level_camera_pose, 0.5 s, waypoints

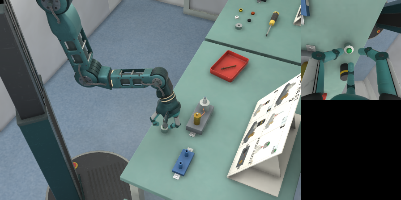R 1 1210 959, -16 98 13, -75 -20 63, 45, tips 0 -31 152, 27 15 152, -27 15 152. Base. Camera 1272, -4 75 67, 100 5 0
R500803490484598513425480563045t500500500i500500500m500500500 B500500500

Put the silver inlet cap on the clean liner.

R500813490485598513425480563045
